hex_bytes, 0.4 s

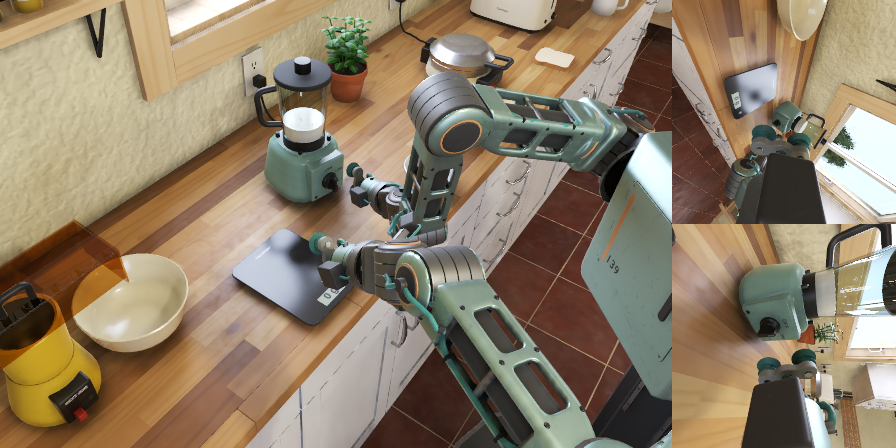R 58 803 970, -48 32 82, -17 -95 27, 40. L -2 645 597, -51 57 64, -37 -82 44, 40. Camera 908, 2 69 72, 100 -2 0

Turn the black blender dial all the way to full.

9BD8229FD7F89367900007FE8018018007FF801000
